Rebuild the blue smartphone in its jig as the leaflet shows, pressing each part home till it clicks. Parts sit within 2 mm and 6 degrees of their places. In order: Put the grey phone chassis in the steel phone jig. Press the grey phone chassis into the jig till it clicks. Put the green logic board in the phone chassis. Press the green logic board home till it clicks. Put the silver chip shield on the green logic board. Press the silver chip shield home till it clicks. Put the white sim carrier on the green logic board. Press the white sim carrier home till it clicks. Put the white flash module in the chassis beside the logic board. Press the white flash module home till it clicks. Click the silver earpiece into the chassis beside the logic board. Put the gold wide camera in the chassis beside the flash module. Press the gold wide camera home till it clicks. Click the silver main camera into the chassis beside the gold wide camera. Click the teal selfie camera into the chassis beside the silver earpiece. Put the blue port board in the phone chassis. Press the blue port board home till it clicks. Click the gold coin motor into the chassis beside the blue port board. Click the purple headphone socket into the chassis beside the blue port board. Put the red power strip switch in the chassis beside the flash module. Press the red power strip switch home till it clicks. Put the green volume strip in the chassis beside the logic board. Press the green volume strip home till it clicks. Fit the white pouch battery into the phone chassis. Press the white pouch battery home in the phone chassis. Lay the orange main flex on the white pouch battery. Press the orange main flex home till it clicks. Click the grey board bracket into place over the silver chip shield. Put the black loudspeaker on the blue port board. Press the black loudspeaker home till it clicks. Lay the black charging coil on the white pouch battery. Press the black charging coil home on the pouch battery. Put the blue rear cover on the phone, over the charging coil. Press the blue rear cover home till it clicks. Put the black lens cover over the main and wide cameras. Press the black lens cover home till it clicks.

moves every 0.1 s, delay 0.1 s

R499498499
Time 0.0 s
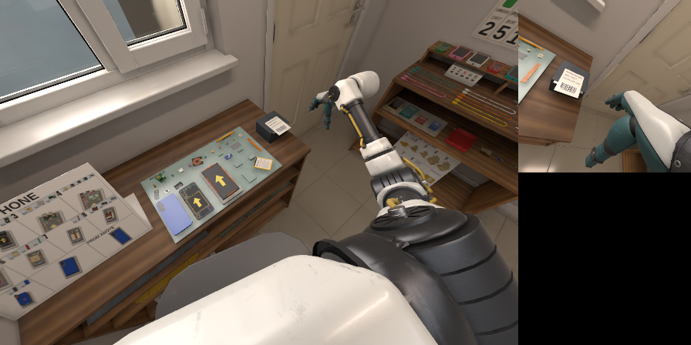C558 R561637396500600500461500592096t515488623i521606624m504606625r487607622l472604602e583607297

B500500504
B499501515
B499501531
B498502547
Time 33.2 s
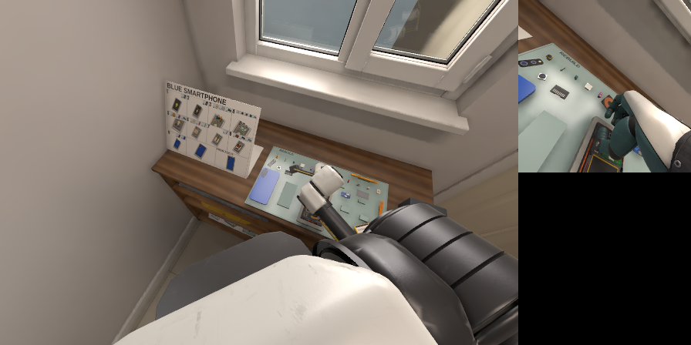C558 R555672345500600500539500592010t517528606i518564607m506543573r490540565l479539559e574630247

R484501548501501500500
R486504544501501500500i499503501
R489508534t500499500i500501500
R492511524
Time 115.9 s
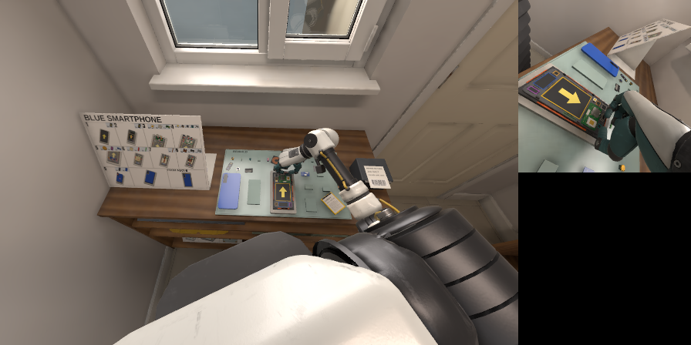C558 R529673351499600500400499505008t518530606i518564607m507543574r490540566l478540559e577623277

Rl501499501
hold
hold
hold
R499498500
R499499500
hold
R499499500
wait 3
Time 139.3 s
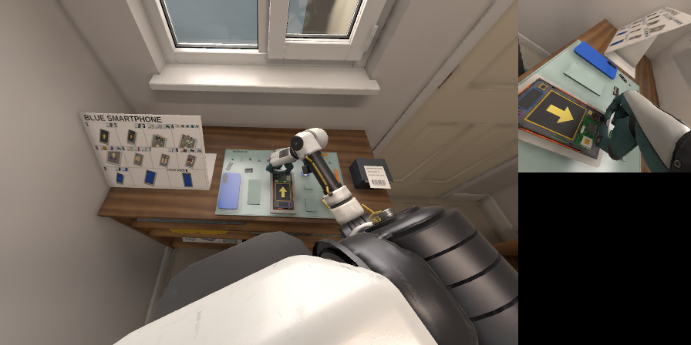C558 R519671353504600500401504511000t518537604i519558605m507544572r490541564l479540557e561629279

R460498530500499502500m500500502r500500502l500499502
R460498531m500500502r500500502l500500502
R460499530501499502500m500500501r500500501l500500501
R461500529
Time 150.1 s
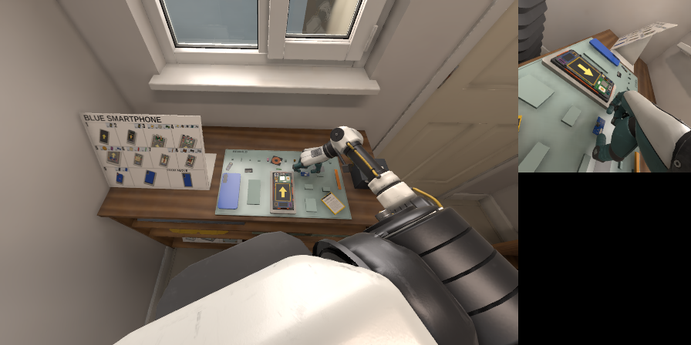C558 R550676354494600500400494503026t516519607i516575608m506544574r490540566l478539559e591612280

hold
hold
hold
R499501499
R499503498
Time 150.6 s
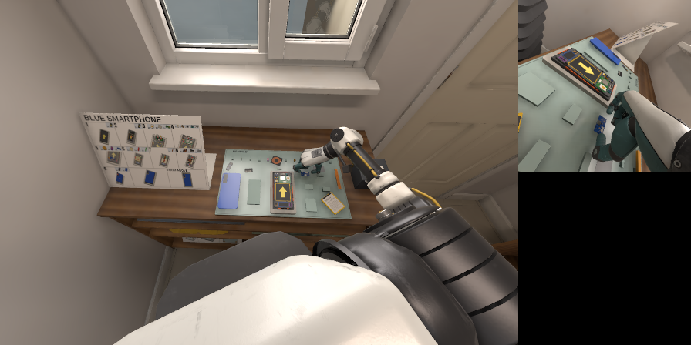C558 R550677354495600500400495503026t516519607i516575608m506544574r490540566l478539559e590613280

R499505498
R499505498
R498504499
hold
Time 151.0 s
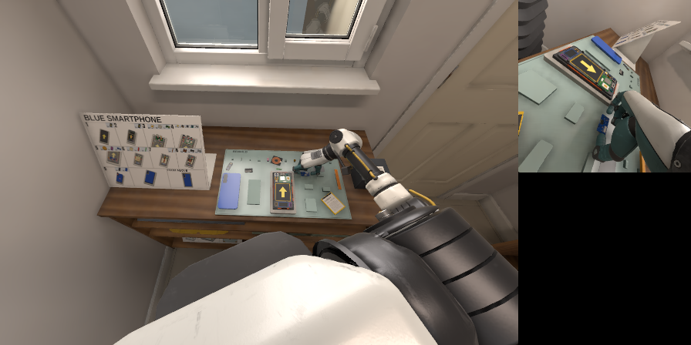C558 R550679353495600500400495503026t516519607i516575608m506544574r490540566l478539559e589614280

R499500500501500499500
hold
hold
hold
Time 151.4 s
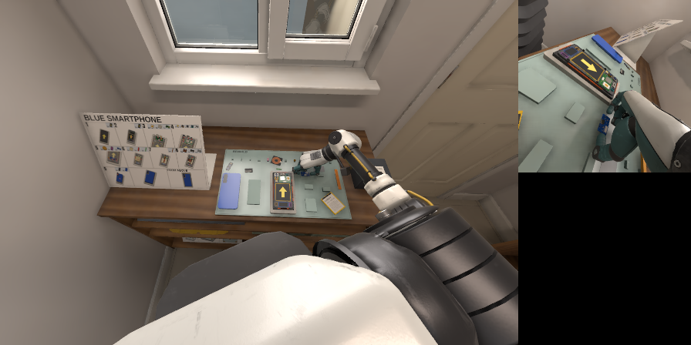C558 R550679354495600501400495503026t516519607i516575608m506544574r490540566l478539559e589614280

Rt501505500i501494500
Rt501511500i501488500
Rt501511500i501489500
Rt500505500i500499500
Rt499497499i500498498m500500499r500501499l501501499
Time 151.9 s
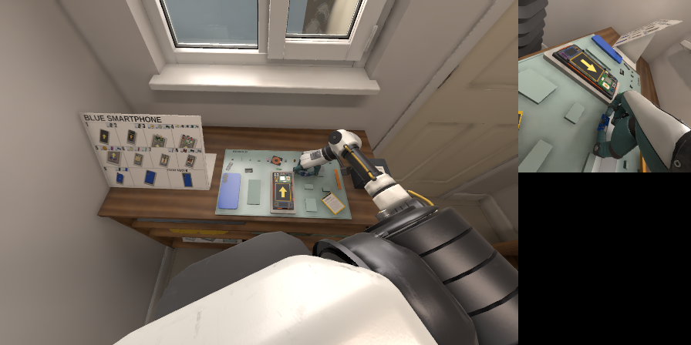C558 R550679354495600501400495503017t517524608i517569609m506544574r490540566l478539559e589614280

Rm500500497r500501498l501501498
Rr500500497
R499498499m500500497r500500497l500500498
R499497499t501502500i500498500l500500498
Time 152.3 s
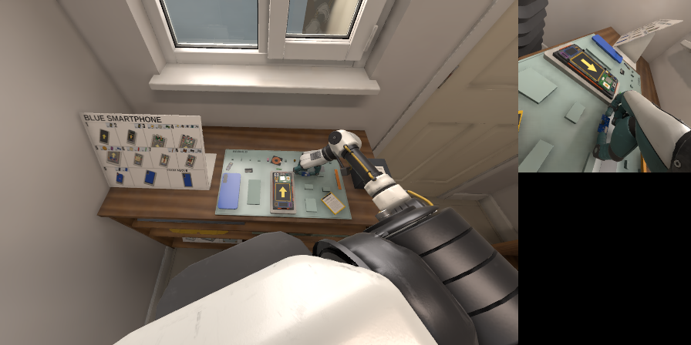C558 R550679354495600501400495503020t516521606i517568607m506544571r490540563l479540557e589614280

R500496499m500500498
R500494500i500498500
R499492499t500501499i501497499
R499491499t499501499
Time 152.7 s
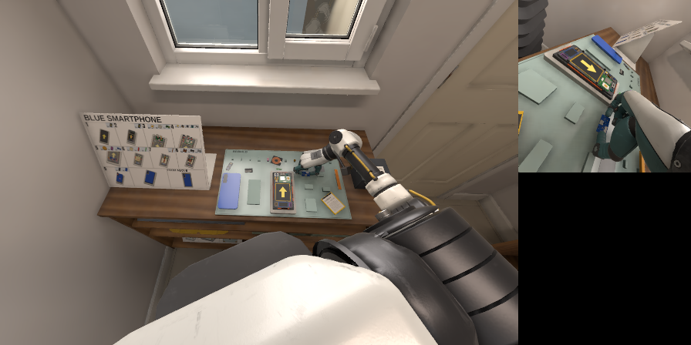C558 R550678354495600501400495503018t517522607i517568608m506544569r490540562l479540556e590613280

R499493499
hold
hold
hold
R497491496
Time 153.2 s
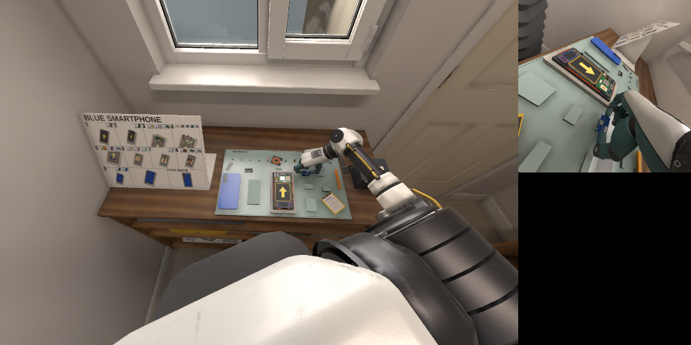C558 R550676354495600501400495503019t517522606i518568608m506544569r490540562l479540556e591612280

R494484492
R486481481500501499500
R478484471
R471490461499501499500
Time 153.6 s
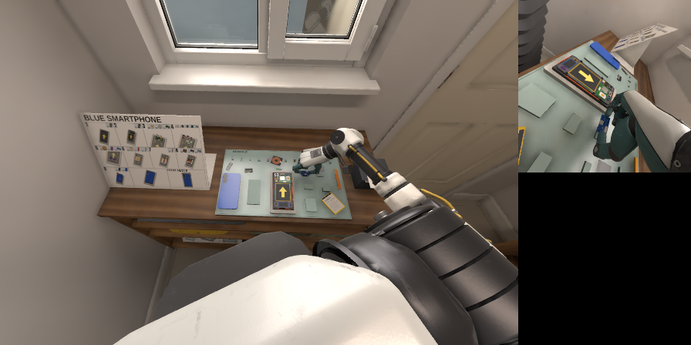C558 R545671348496600501400496503019t517522606i518568608m506544569r490540562l479540556e596609275

R469494457499501499500
R467498455
R467499456500501499500
R468500458
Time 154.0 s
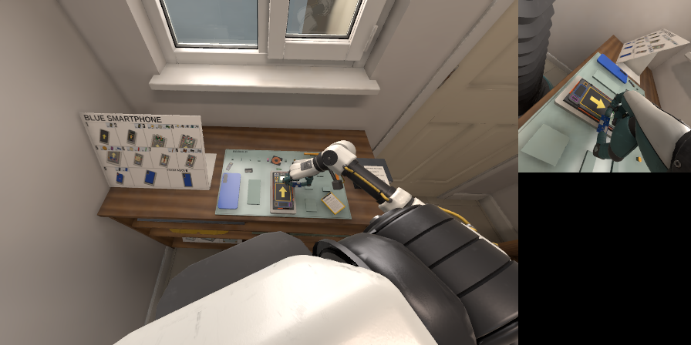C558 R534670332498600500400498505019t517522606i518568608m506544569r490540562l479540556e598611265

R470501461499501499500
R476504468499501499500
R482506476
R490506487
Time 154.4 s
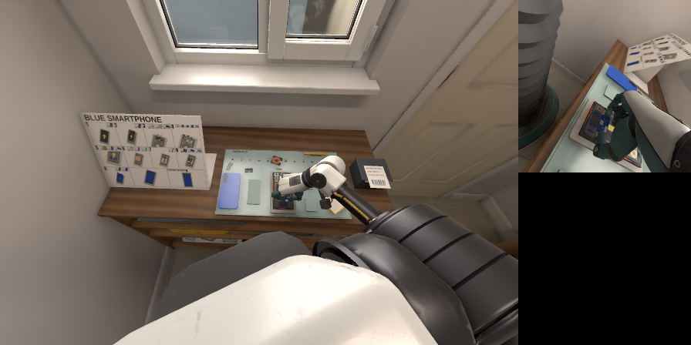C558 R525671319499600500400499506019t517522606i518568608m506544569r490540562l479540556e591620253

R495504494
hold
hold
hold
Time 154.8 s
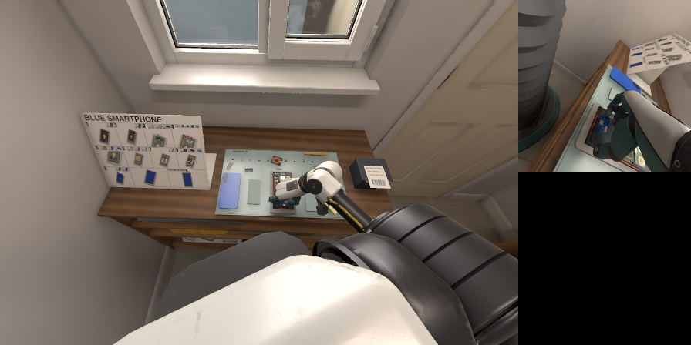C558 R524673317499600500400499506019t517522606i518568608m506544569r490540562l479540556e589621251

hold
hold
R498499501
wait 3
R498501500
R498503500500500499500
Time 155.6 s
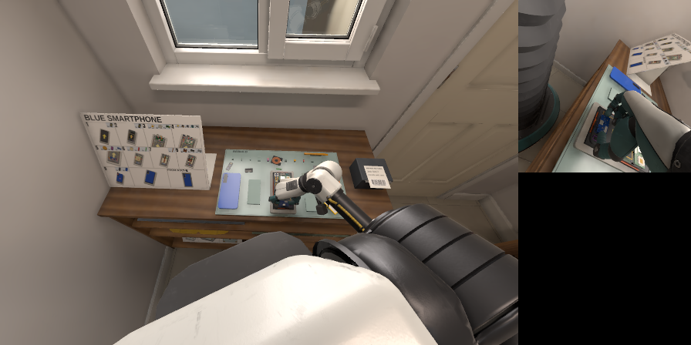C558 R524673318499600500400499506019t517522606i518568608m506544569r490540562l479540556e588622251

R498504501
R498503501
hold
R499500500
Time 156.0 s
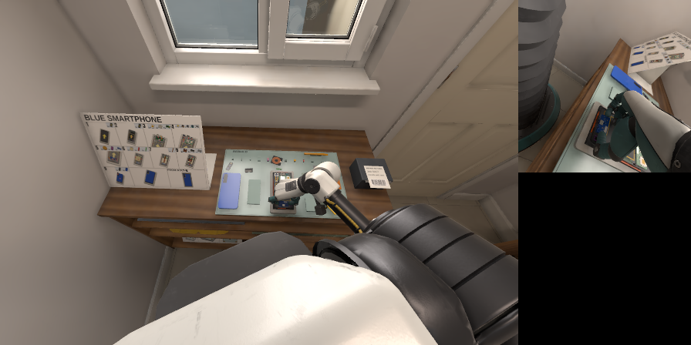C558 R523674318499600499400499506019t516522606i518568608m506544569r490540562l479540556e586623250

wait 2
Rt500501500i500498499
Rt500499500i500499500
Rt500498500i500502500
Rt499496500i500504500
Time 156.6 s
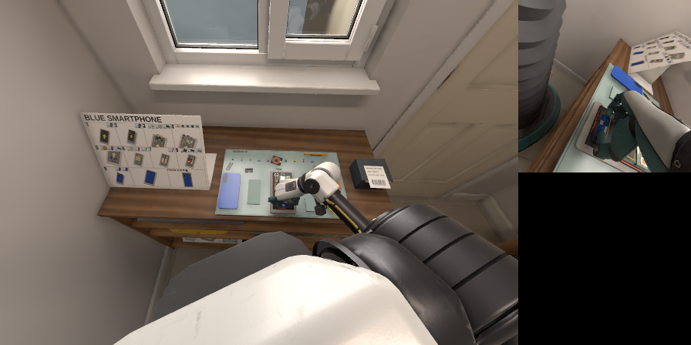C558 R523674318499600500400500506019t517522607i518568608m506544569r490540562l479540556e586623250

hold
Rt500500499i499504500m500500502r500500502l500500502
Rt500502500m500500504
Rm500500504
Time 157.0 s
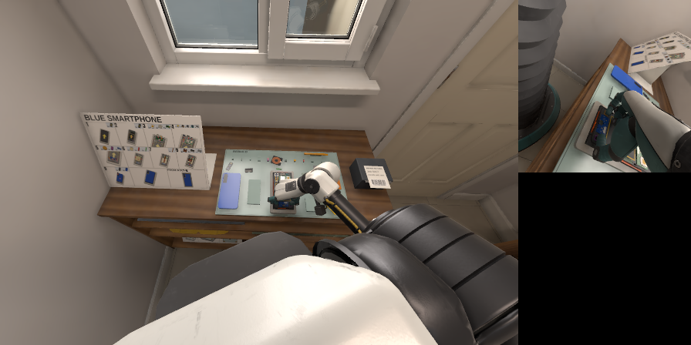C558 R523674318499600500400500506024t516519606i517572608m506544570r491540563l479540557e586623250

Rm500500503r500500502l500500502
R500499500
R501498500
R501496500t501500500
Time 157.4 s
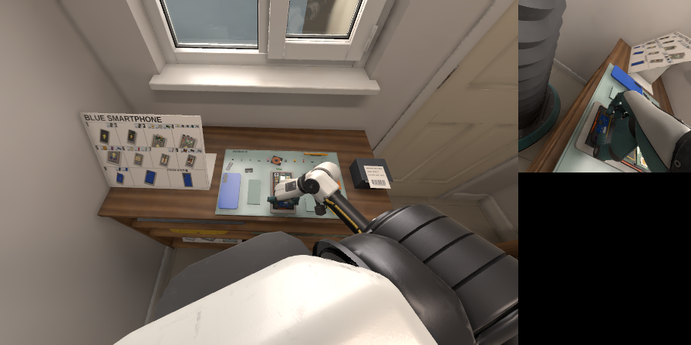C558 R524674318499600500400500506023t516520607i517573608m506543574r491540565l479540559e586623250

R501496500
R504496500
R509497500
R515498501500500499500
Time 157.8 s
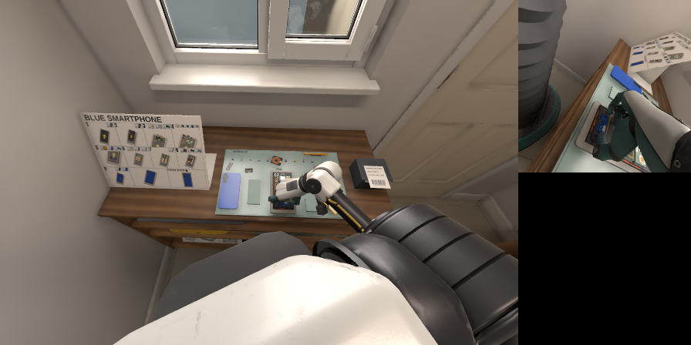C558 R525673318499600500400500506023t517520607i517573608m506544574r491540565l479540559e590620252

R515499501
R511499501
R504499500
hold
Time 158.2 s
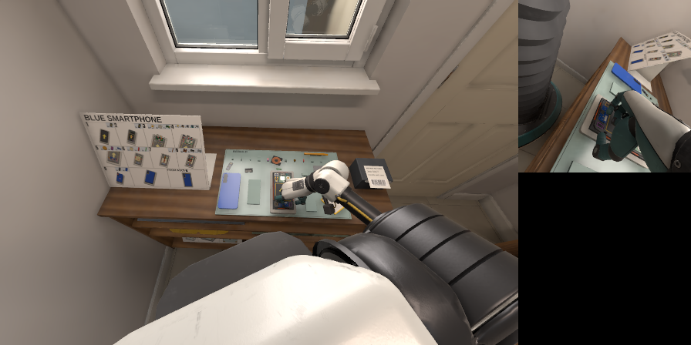C558 R530673318500600500400500506023t517520607i517573608m506543574r491540565l479540559e597614254

hold
R499501500
R500503500
R499504500
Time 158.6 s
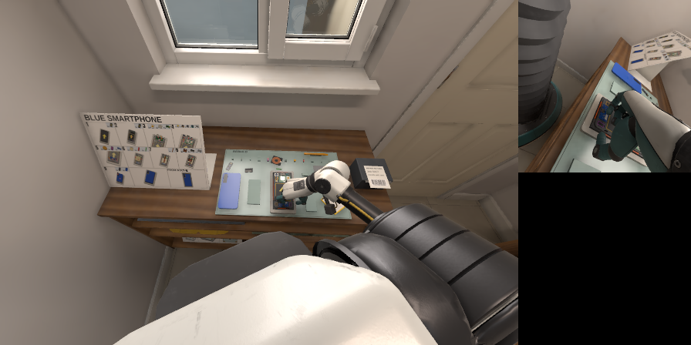C558 R530674318500600500400500506023t517520607i517573608m506544574r491540565l479540559e597614254

R498503500
R498503500
R499503500
hold
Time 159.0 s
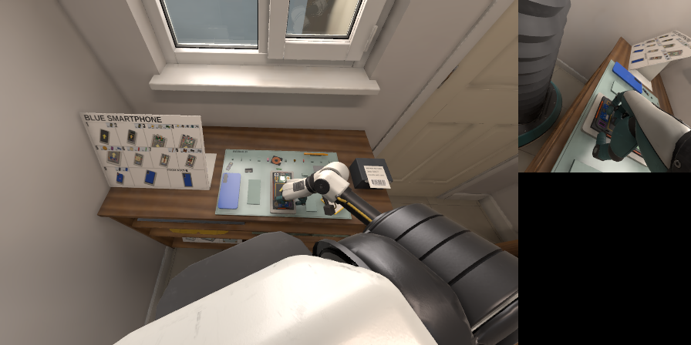C558 R530675318500600500400500506022t517520607i517572606m506543574r491540565l479540559e596615253

Ri500502502
Ri499503502
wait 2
R500494502t501511500i501490502
R501488507t500503499i500499501
R503487522t500506498i501495498m500500498r499500498l500500498
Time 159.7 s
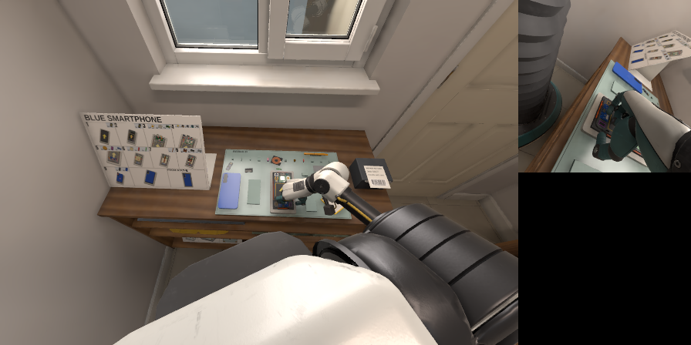C558 R530674319500600500400500506016t517525607i517569608m506543574r491540565l479540559e597614255

R505491538500501499500t500508497i501493496m500500497r500500497
R508496550t500500501i500496501m500500501r500500501l500499501
R509498554t500500501i500497502
R509498556500501500500t500500501i500499502
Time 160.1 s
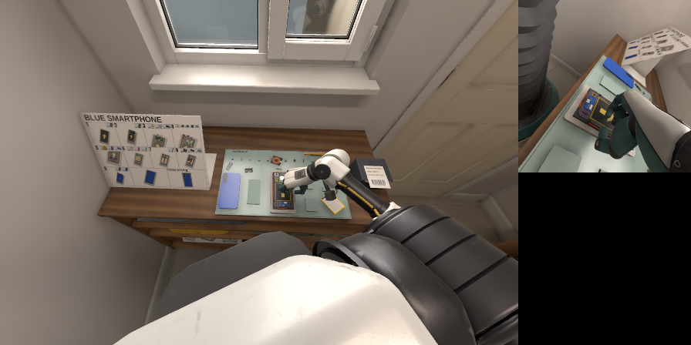C558 R533671333501600500400501507009t517530606i518564607m506543573r490540565l478539559e593616266

R509498556
R509498557501501499500i500497499
R509499556501501499500t501505498i501493497m500500497r500500498l501501498
R508500553t500501500i500498500m500501500r499500500l501500500
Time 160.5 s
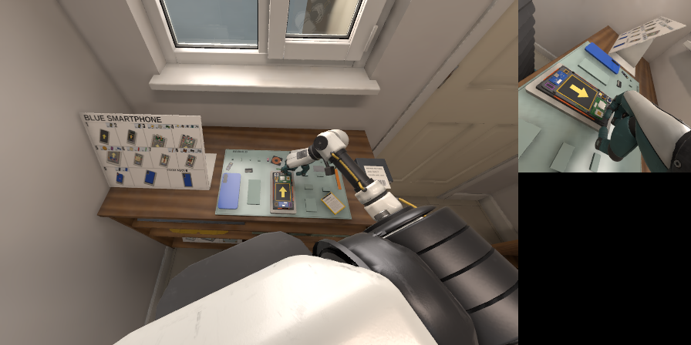C558 R537671354501600499400501508007t517531606i518562607m506543574r490540566l478539560e581619281

R508503549501501499500i499502501m500500501
R506508538r500500501l500500501
R504512525t500499501
R502510512
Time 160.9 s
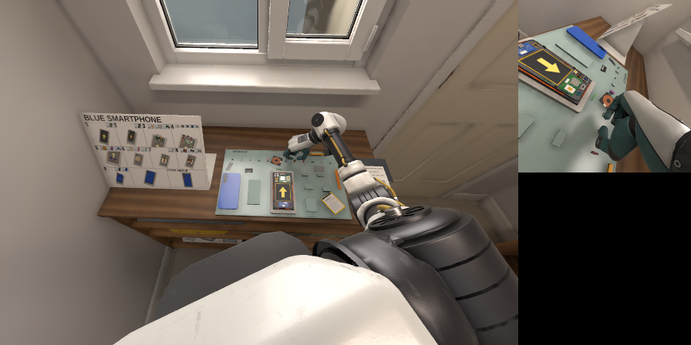C558 R540674371501600500400501509006t517532606i518562608m506543574r490540566l479539560e569618294

R501505505
hold
hold
hold
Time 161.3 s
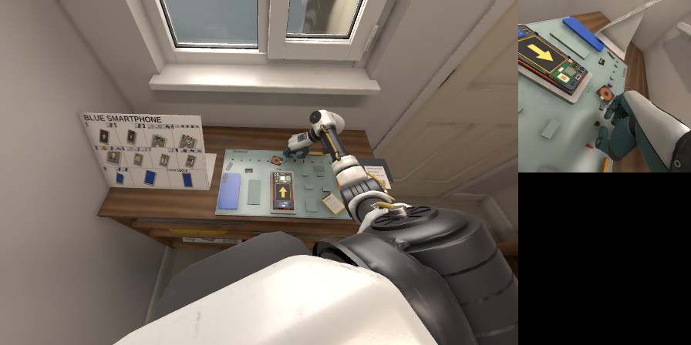C558 R540676374502600500400502509006t517532607i518562608m506543575r490540566l479539560e567618296

hold
hold
R500498498
R500498497
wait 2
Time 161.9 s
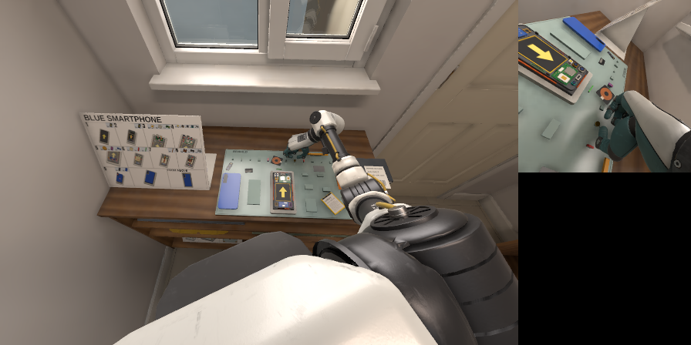C558 R540676373502600500400502509006t517532607i518562608m506543575r490540566l479539560e568618295

R500498499
hold
R500499498
R500501495499500500500
R500503493
R500505494
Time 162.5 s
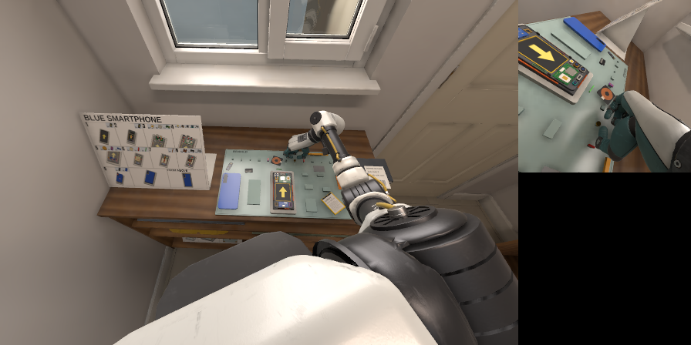C558 R541677372502600500400502509006t517532607i518562608m506543575r490540566l479539560e568618295

R500504496
R500502498
R500500499
hold
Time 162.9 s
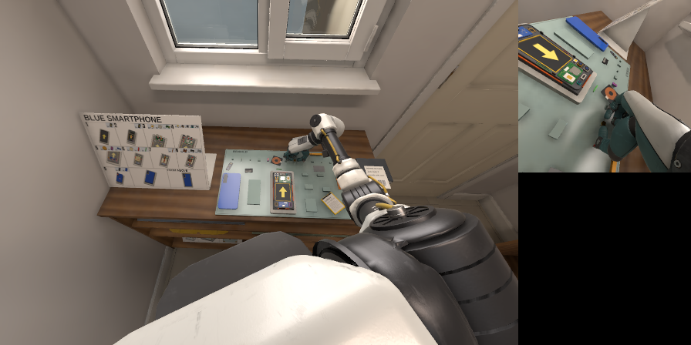C558 R541679371502600499400502509006t517532607i518562608m506543575r490540566l479539560e568619294

hold
hold
Rt500505500i500495500
hold
Ri501495500
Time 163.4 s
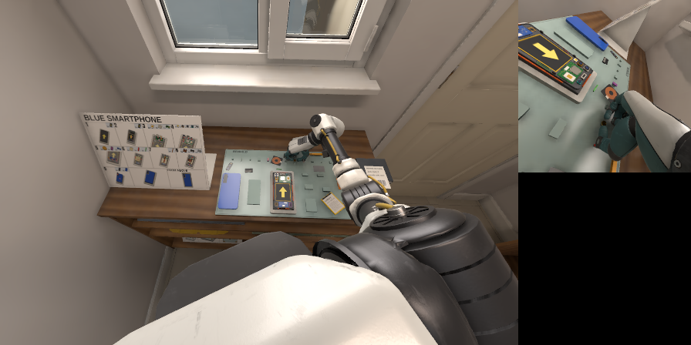C558 R541679371502600499400502509001t517535607i518559608m506543574r490540566l479539560e568619294

Ri501495500
Ri501495500
Rt500497499i500499499
Rt500500498i500498498m500500498r500500499l500500499
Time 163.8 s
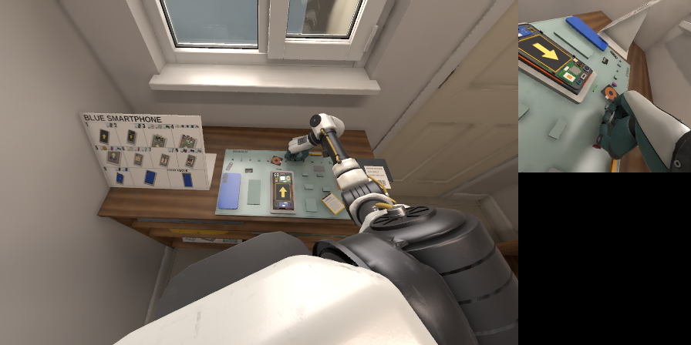C558 R541679372502600499400502509000t517535607i519555608m506543574r490540566l479539560e568619294

Rt501501498m500500497r500500497l500500497
Rt500503499i500497499m500500497
Rt500502500m500500497r500500497l501500497
R499496498m500500497r500501498l501501498
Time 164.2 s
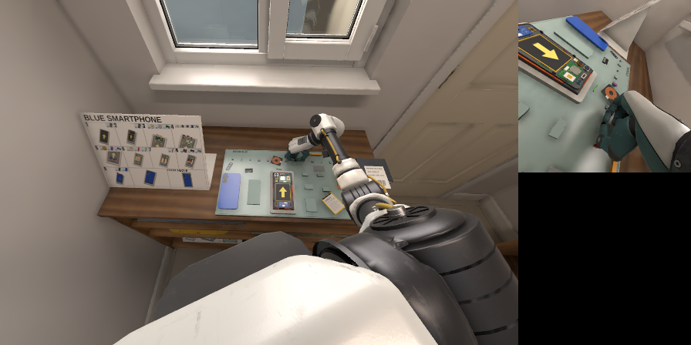C558 R541679371502600499400502509000t517535606i519555608m506543571r490540563l479539557e568619294

R499495498r500501498
R499493499i500498499m500500498l500501499
R500491499
R500491499
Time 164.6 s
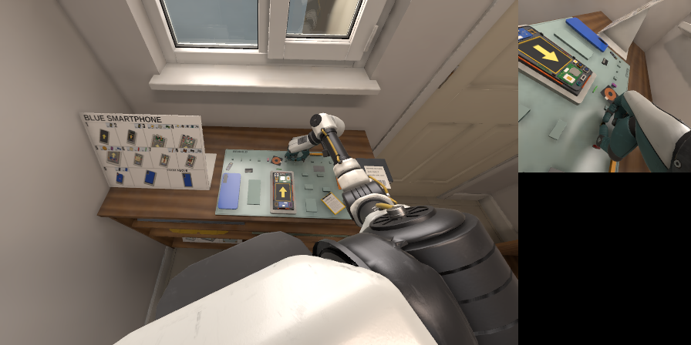C558 R541677371502600499400502509000t517534607i519554608m506544568r490541561l479540555e569618294

Rt500503498
R499497499
hold
hold
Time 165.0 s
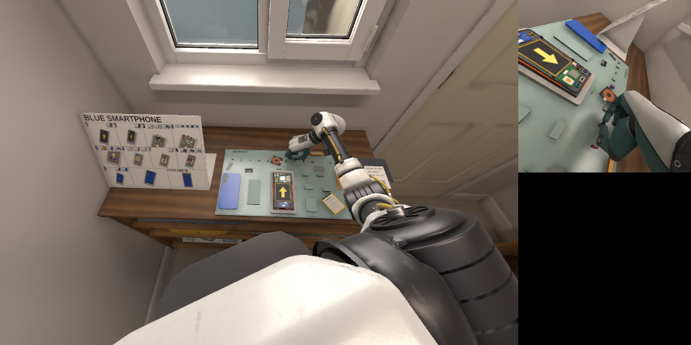C558 R541676371502600499400502509000t517535606i519555608m506544568r490541561l479540555e569618294

hold
R498491495
R495485489
R490482475
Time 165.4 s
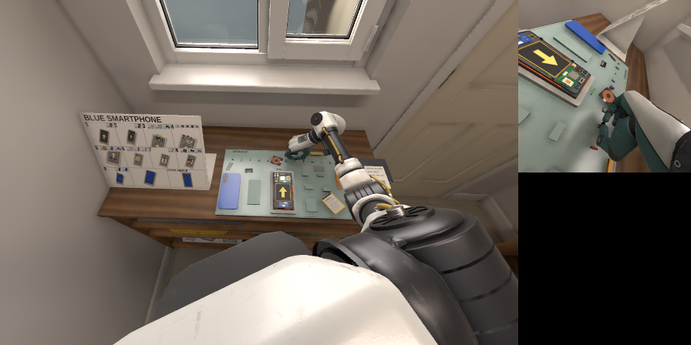C558 R540674370502600499400502509000t517535606i519555608m506544568r490541561l479540555e571618292

R483486463
R479491452
R476496449
R476499447
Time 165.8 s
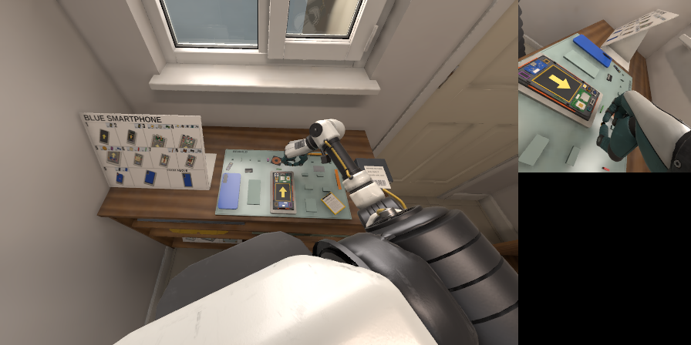C558 R533670355502600500400502509000t517535606i519555608m506544568r490541561l479540555e579621280

R475499447
R475499447
R475499448i501497499r500500499
R476500449l500500499
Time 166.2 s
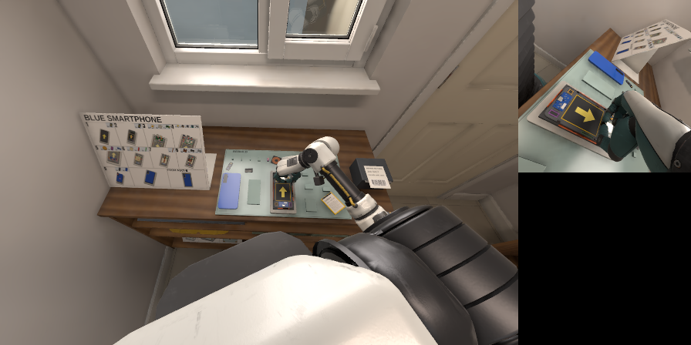C558 R524670335502600500400502509000t517535606i519555608m506544568r490541561l479540555e581625264

R478501453m500500499
R482504462500500500500i500497498
R486507472
R492507484
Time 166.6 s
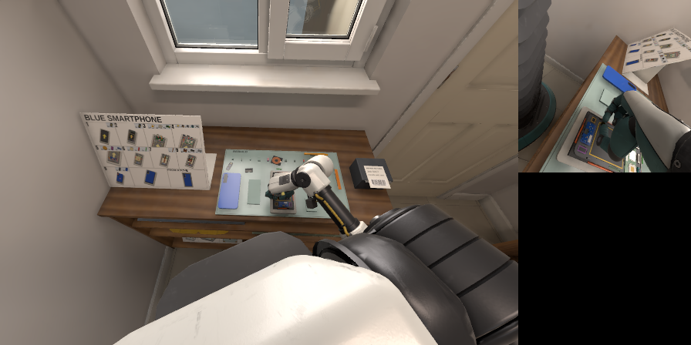C558 R517672320501600500400501509000t517535606i519555608m506544567r490541560l479540554e575630250

R496505493
hold
hold
hold
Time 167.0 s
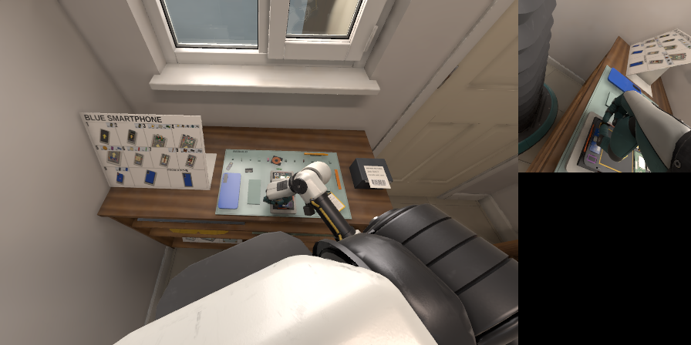C558 R516673318501600500400501509000t517535606i519555608m506543567r490541560l479540554e573630247

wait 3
R499499501
hold
R499500501
hold
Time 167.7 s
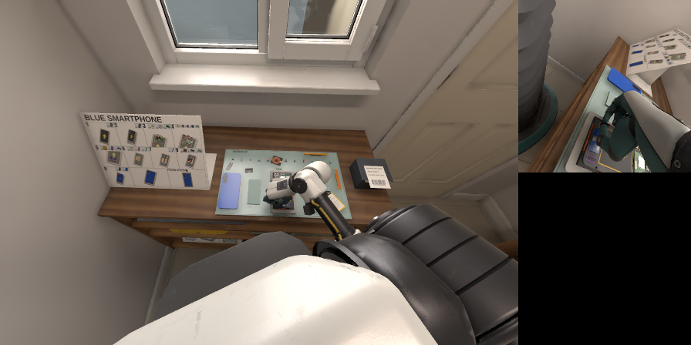C558 R517673318501600500400502509000t517535606i519555608m506544567r490541560l479540554e573630248

hold
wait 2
R499500500
R499501500
R499502500
